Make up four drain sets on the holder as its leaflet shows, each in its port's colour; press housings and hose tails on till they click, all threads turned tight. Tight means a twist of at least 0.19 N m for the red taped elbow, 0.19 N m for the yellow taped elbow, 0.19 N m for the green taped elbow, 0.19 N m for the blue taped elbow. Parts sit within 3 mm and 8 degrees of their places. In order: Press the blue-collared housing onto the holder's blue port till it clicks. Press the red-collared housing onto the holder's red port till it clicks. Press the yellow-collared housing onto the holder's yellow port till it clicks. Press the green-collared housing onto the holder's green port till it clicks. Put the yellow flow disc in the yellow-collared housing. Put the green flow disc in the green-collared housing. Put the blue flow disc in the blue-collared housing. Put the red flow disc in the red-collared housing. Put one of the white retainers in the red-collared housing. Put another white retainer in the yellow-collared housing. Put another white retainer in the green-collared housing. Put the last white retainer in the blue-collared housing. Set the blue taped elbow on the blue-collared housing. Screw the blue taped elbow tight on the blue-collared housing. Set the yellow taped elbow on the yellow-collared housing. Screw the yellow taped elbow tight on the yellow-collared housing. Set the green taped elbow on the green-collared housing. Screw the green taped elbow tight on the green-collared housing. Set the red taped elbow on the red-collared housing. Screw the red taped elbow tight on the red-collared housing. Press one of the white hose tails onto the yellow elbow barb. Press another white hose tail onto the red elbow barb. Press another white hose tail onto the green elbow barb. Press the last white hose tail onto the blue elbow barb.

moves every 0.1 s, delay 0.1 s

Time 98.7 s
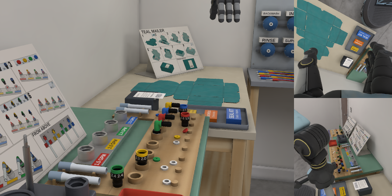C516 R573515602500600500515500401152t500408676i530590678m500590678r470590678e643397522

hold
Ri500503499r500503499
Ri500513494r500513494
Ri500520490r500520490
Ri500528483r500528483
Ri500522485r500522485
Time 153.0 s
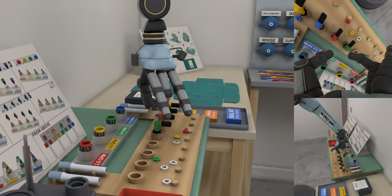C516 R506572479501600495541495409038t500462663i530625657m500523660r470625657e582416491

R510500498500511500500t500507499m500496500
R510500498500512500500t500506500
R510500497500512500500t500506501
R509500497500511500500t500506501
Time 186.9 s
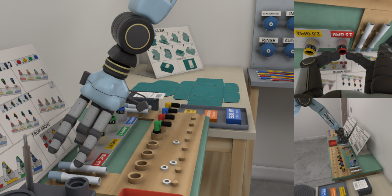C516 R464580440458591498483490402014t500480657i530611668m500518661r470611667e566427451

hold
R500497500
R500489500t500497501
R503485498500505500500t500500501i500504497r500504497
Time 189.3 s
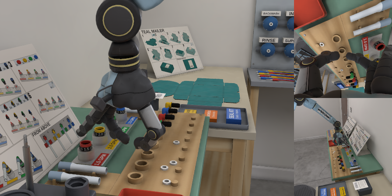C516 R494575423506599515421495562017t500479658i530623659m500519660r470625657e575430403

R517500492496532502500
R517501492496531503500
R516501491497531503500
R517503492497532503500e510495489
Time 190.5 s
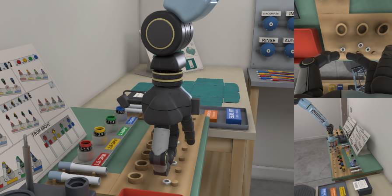C516 R512585414500600500528500596017t500479658i530623659m500519660r470625657e584427393

hold
R500501500500500500500
hold
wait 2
R499505501
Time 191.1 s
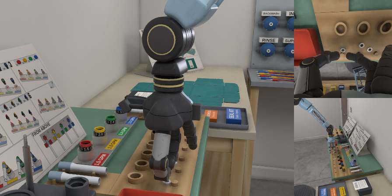C516 R512586414500600500530500595017t500479658i530623659m500519660r470625657e583429392

R499510501501500501500
R499513501
R500512500
R500509501
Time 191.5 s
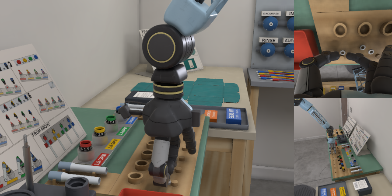C516 R511590414499600501530500595017t500479658i530623659m500519660r470625657e582431392

R500506501
hold
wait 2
R500500500t500504500i500502498m500497500
Rt500505500m500495500
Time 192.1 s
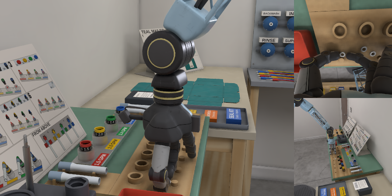C516 R511592414499600501530500595017t500479658i530623659m500519660r470625657e581432392

Rt500505500
Rt500504500m500495500
Rt500500499i500502498m500498499
Rt500502498i500499500m500495497r500496504
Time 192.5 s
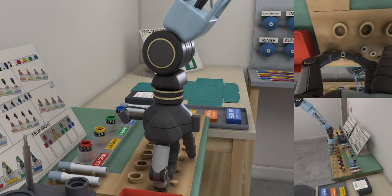C516 R511592414499600501530500595010t500482659i530622659m500516661r470625657e581432392

Rt500503497i500495504m500494496r500493506
Ri500493506r500493506
R500497500t500504498i500493505m500494497r500492506
R500491500i500493505r500492506
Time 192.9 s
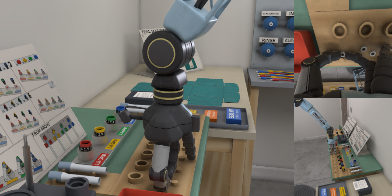C516 R511592414499600501530499595010t500482658i530617664m500515660r470619662e581432392

R500481500i500493505r500492506
R500471500i500492505r500492505
R497467501500495500500r500492505
R491468505500484499500r500492505
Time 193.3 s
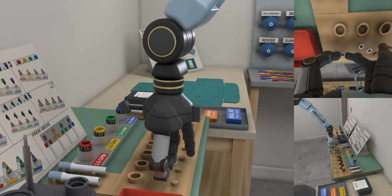C516 R511585414499600501530500595010t500482658i530609669m500515660r470610668e584428392

R484475509500475499500i500495502r500492505
R480484512500470499500i500495502r500493504
R480492512500467500500i500495503
R480495512500467500500i500494503e488500521
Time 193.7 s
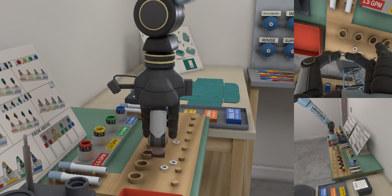C516 R506575417500600501500499600010t500482658i530601673m500515660r470601674e585422398

R479496512499467500500e487502521
R480498512499467500500i500497501r500498501e486503522
R479500512500467500500i500498501e486503524
R480500512500467500500e486504524
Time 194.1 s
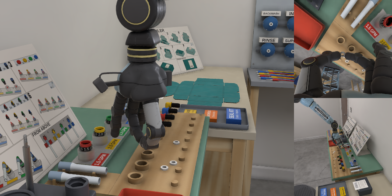C516 R498573422500600500454500589010t500482658i530596676m500515660r470598675e579423407

R480500511500467500500
R480500512499467500500
R480500512499467501500
R479499512500467501500
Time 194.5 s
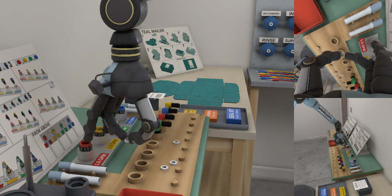C516 R489574426500600500418500558010t500482658i530595677m500515660r470597676e573425416

R480499511500467501500
R480500511500467500500
R480500513500467500500
R479500512500467500500
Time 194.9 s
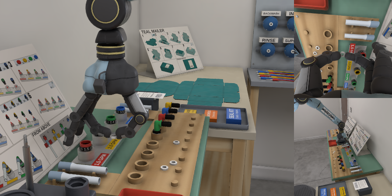C516 R481574431500600500401500514010t500482658i530595677m500515660r470597676e568428426

R479500512499467500500
R480501512499468500500
R480502513500468501500
R481503511500469501500
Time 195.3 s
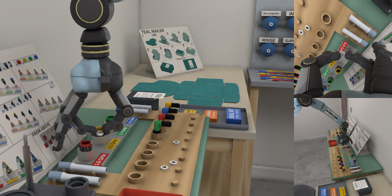C516 R472574436501600500406500467010t500482658i530595677m500515660r470597676e563433436

R483505509500472501500
R486506508500477500500
R490506506500484500500
R494506503500491501500
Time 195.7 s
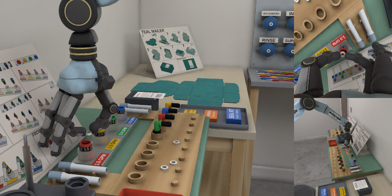C516 R465576440500600500428500431010t500482658i530595677m500515660r470597676e559439444

R497505501500496501500
hold
hold
R501500500500500500500
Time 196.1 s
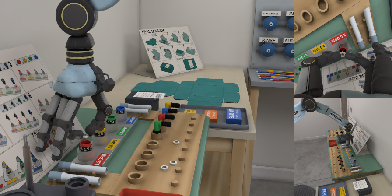C516 R464577440500600500432500427010t500482658i530595677m500515660r470597676e558440445

hold
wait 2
R500504499
R501509499
R501510499
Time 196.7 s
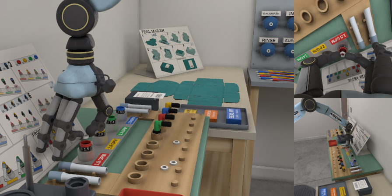C516 R464578440500600500432500427010t500482658i530595677m500515660r470597676e558440445

R500507499
R500503500
hold
hold
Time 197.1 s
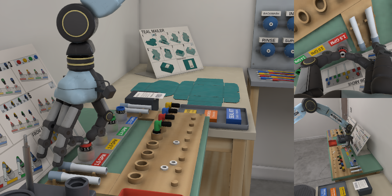C516 R464581440500600500432500427010t500482658i530595677m500515660r470597676e557442445

Rt500502499m500497499
Rt500499500m500499500
Rm500501500
hold
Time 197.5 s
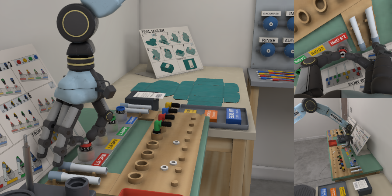C516 R464581440500600500432500427010t500481658i530595677m500515660r470597676e557442445

Rt500498500m500502500
Rm500502500
Rt500496500m500503500
Rm500502500
hold
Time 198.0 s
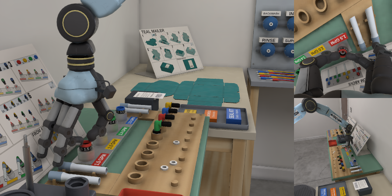C516 R464581440500600500432500427015t500479658i530595677m500518660r470597676e557442445

Rt500498501
R500496500
R500489500
R505486498500496500500t500501500i500509496r500508496
R514489496500489500500i500517491r500516491
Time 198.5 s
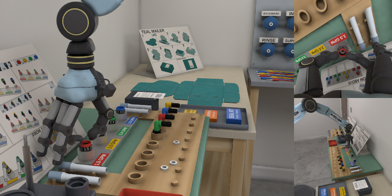C516 R464578440500600500432500426018t500477659i530595677m500518660r470597676e558440445

R525494494500482499500i500521487r500520487
R532497492500476499500i500517488r500516488
R538499491500472500500t500501500i500513489r500512490e515475504
R541500490500470500500i500509493r500508493
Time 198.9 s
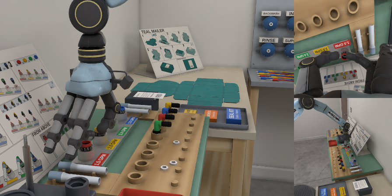C516 R473576438500600500451500413017t500478658i530615665m500518660r470616664e562433446

R542499490500469500500r500505496
R542499490500468499500i500503497r500503498
R542500490500469499500i500501499
R542502490500469499500
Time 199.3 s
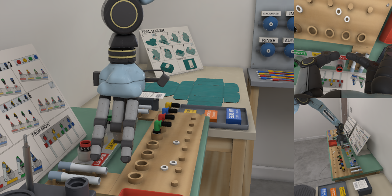C516 R490576434499600500493500400016t500479658i530624658m500518660r470625657e569423449

R540506490500471499500
R535511491500474499500
R527516494500480499500
R519519496500486500500r500501499
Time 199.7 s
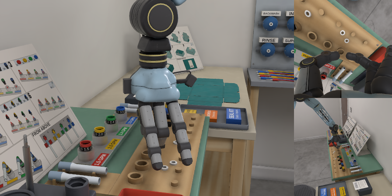C516 R506578430500600501534501406016t500479658i530625657m500518660r470624658e573417452

R512518498500492500500
R506514498
R501509499
hold
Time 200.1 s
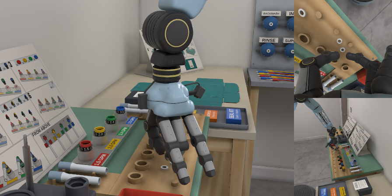C516 R511585429500600501547501412016t500479658i530625657m500518660r470623658e571419452

hold
hold
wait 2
R500505501
R500510501499500500500
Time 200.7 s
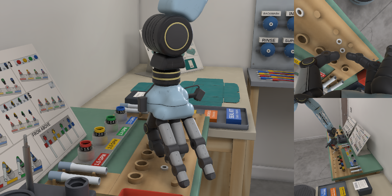C516 R511586429500600501546501411016t500479658i530625657m500518660r470623658e571420452

R500514501
R500513501
R500509500
R500505500
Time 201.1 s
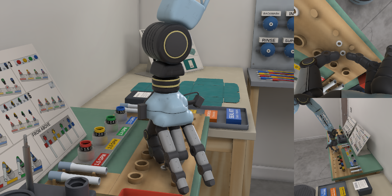C516 R511591429500600500546500411016t500479658i530625657m500518660r470623658e568423452

hold
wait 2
Rt500504500m500497500
Rt500505500m500495500
Rt500505500m500495500
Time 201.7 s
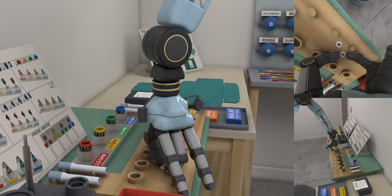C516 R511592429500600500547500411015t500479658i530625657m500518660r470623658e568424452

Rt500504500m500495500
Rt500500499m500498499r500501499
Rt500502498i500495504m500495497r500499501
Rt500503497i500493506m500494496r500494505
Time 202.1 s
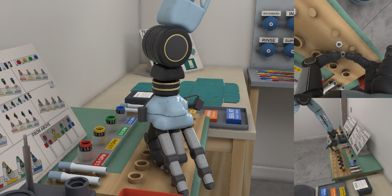C516 R511592429500600500547500411010t500482659i530625657m500515661r470623659e568424452

Ri500493506r500491507
R500497500t500504498i500492506m500493497r500491507
R500491500i500492506r500492506
R500482500i500492506r500492506
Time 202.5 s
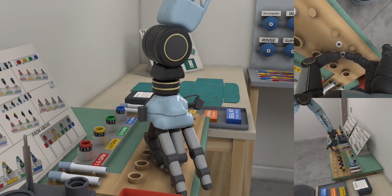C516 R511592429500600500547500411010t500482658i530615664m500515660r470615665e568424452

R499472501i500492505r500492505
R490468508i500492505r500493504
R476473520i500492505r500495503
R463483531i500492505r500494503
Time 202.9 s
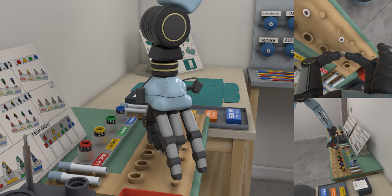C516 R509581431499600500547500412010t500482659i530606671m500515660r470605671e572418454

R457492536
R456498537
R455500538r500495502e486523519
R456500538
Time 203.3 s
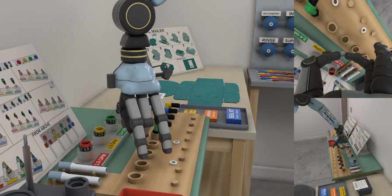C516 R491578445500600500547500411010t500482659i530599675m500515660r470600674e569423464

R457500536r500495502
R463500532
R470500526
R478500518
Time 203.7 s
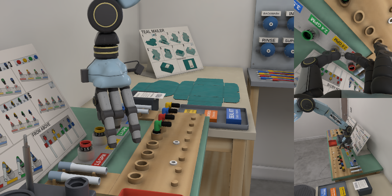C516 R475578459501600500546499411010t500482659i530599675m500515660r470595676e564433471

R486500510
R493500505
hold
hold
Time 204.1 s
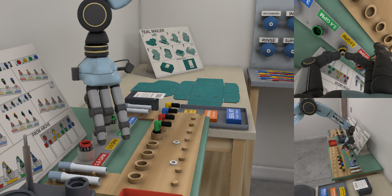C516 R470578463500600500546500411010t500482659i530599675m500515660r470595676e561438474

hold
hold
hold
R499504500
R499508499
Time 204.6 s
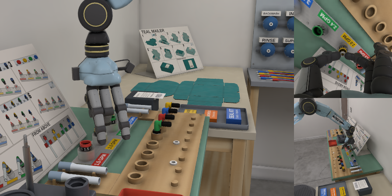C516 R470578463500600500546500411010t500482659i530599675m500515660r470595676e561438474

R499510499
R500506499
R500503500
hold
